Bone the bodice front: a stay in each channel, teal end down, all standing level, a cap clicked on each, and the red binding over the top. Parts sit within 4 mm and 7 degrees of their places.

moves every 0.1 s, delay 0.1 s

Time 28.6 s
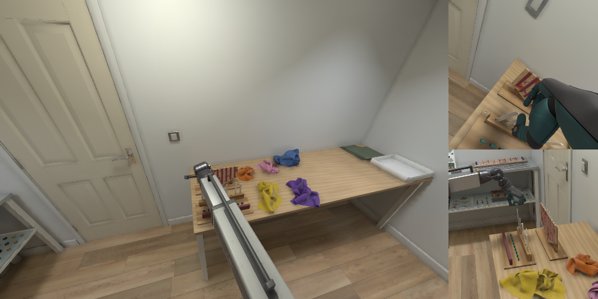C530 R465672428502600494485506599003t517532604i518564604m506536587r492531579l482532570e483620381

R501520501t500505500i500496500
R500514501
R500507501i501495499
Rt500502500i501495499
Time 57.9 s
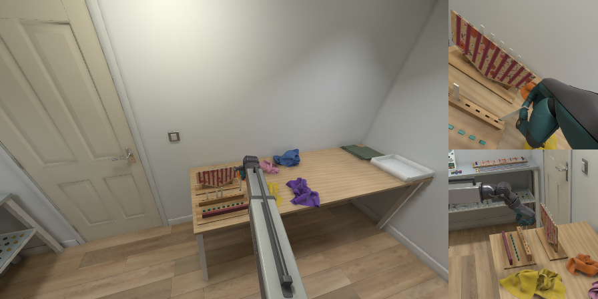C530 R530666447502600494485507599000t517541603i520552602m507532576r492529569l484531559e537613399

R490458526m500500496r500500496l500500498
R489459528
R488460529
R486464532m500501498r499500497
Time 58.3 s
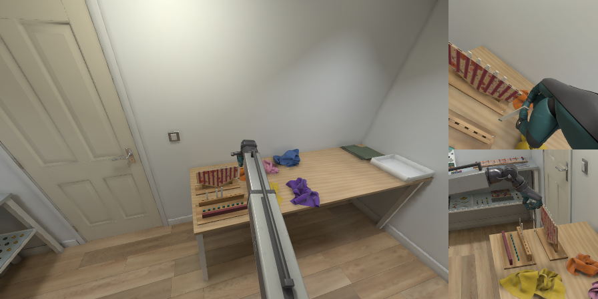C530 R526647458503600493486507599000t517541603i520552602m507532572r492529565l483531557e533596411

R484470535
R480482537
R477494536
R483505525
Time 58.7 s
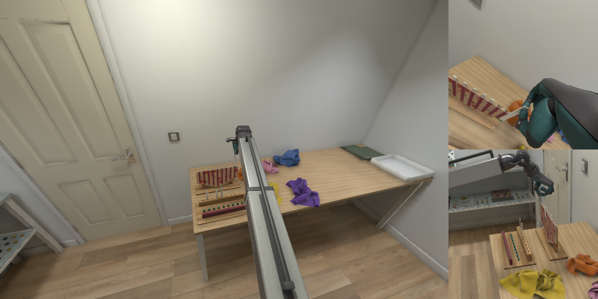C530 R519636471502600493486507599000t517541603i520552602m507533570r492529564l483531556e527589423

R490511514
R496509505
hold
hold
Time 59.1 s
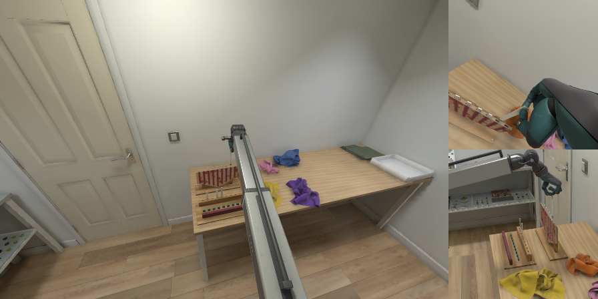C530 R513639478502600493486507599000t517541603i520552602m507533570r492529564l483531556e523591430

hold
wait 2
R500500501
hold
hold
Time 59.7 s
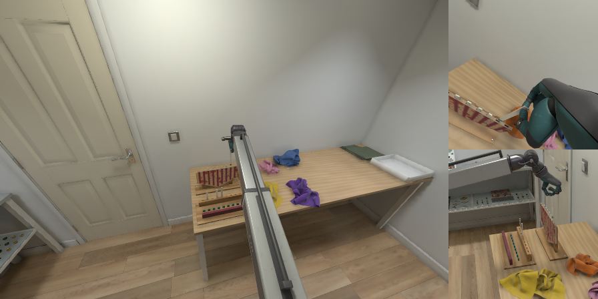C530 R513639479502600494486507599000t517541603i520552602m507533570r492529564l483531556e523591430

hold
R501501500
R501503500
R500505500
R500506500
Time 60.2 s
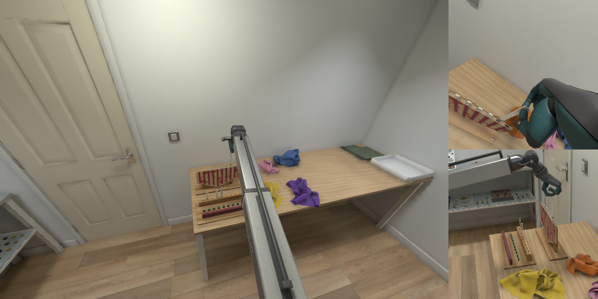C530 R513641478502600493486507599000t517541603i520552602m507533570r492529564l483531556e523592430

R500505501
R500505501
R500505500
R500505500
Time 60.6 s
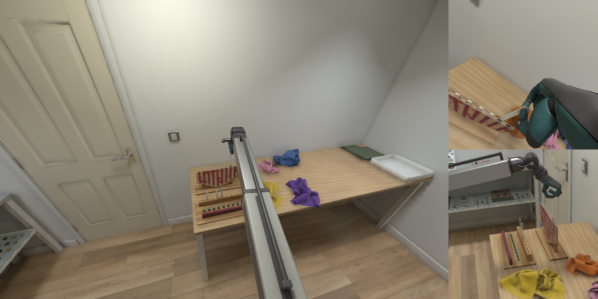C530 R513643478502600493486507599000t517541603i520552602m507533570r492529564l483531556e522595430

R501505500
R501505500
hold
hold
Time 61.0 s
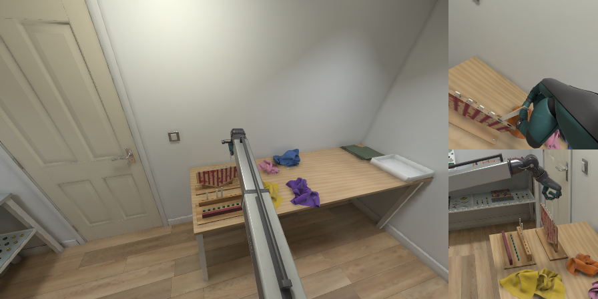C530 R513645478502600494486507599000t517541603i520552602m507533570r492529564l483531556e523596430

hold
R500512501
R500526501
R500539501
R500546501
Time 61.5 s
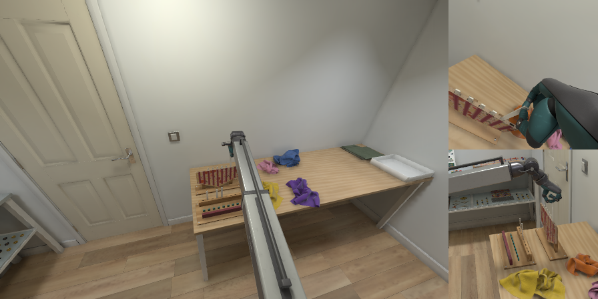C530 R513653479502600493485507599000t517541603i520552602m507533570r492529564l483531556e522605430

R500544501
R500536500t502514491i503487490r500500499
R500527500t501505497i501495497
R499518500t500499500i500501500r499500500l499500500
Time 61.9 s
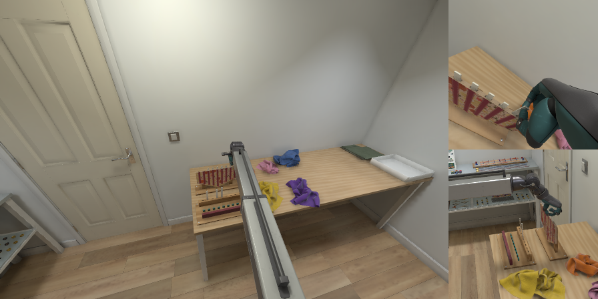C530 R513671479502600493485507599000t517541603i520552602m507533570r492529564l483531556e523619430

R499509500r499500500l499500500
Rt501499500i500501500r500500499l501500500
Rt501499501i500501500r501500500l501500500
Rt500497501i499502501
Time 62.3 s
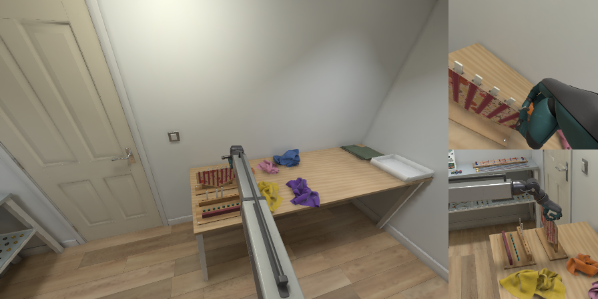C530 R513674479502600493485507599000t517539604i520554602m507533570r492528564l483531556e522621430

Rt499493500i498508502m500500504r500500503l500500502
R501500501t500491500i498509502m500501506r500499505l500500509
Rt500495500i499506501m500502511r499501508
Rt501499500m500501506l500501509
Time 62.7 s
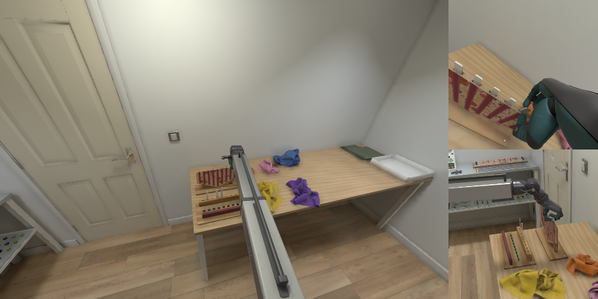C530 R513674479502600494485507599003t517530604i518563605m507534577r492528570l482530562e522622430

R500496500t500502500m500500507r500501504l500501504
R500485499m500501505r500501503
R499476494t500501500m499502506r500501503l500501502
R494475480500500501500m499501503l500501502
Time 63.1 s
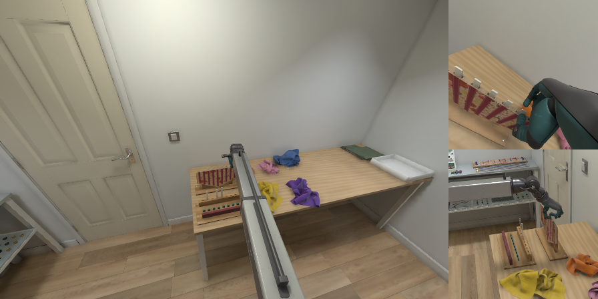C530 R513668478502600494485507599002t517532604i518563605m507535585r492530576l482531567e522616429

R488481466m500501502r500501502l500501504
R484493456m500501501
R483506453
R483515454
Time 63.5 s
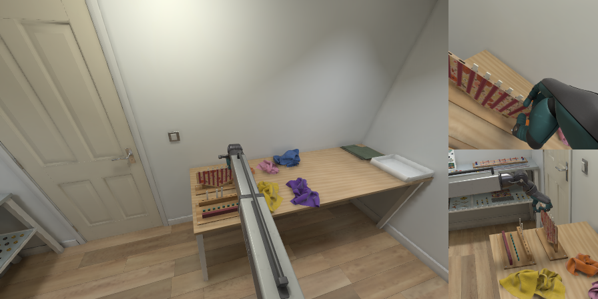C530 R507664462501600494486506599002t517532604i518563605m506536586r492531578l482532570e519613416

R484521457500500500500
R484523459
R486521463
R489517472
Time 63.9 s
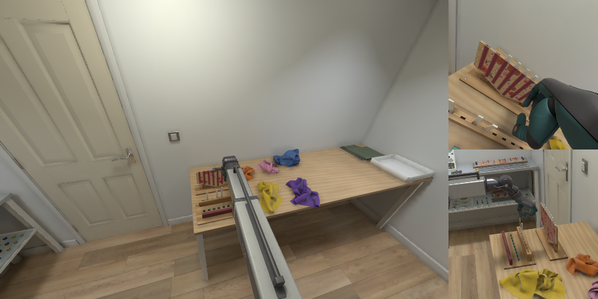C530 R499674441502600495485505599002t517532604i518563605m506536587r492531578l482532570e512622392

R494511483
R497505493
hold
R501500501
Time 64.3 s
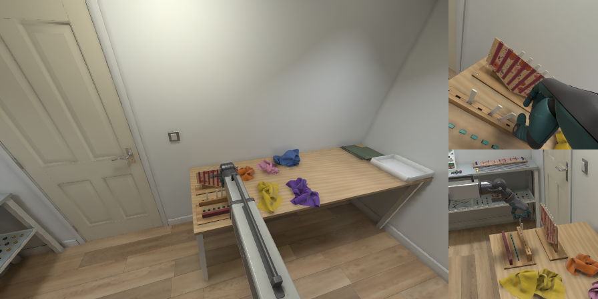C530 R497677436502600494485506599002t517532604i518563605m506536587r492531578l482532570e510624388

hold
hold
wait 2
R500508501
R501516501
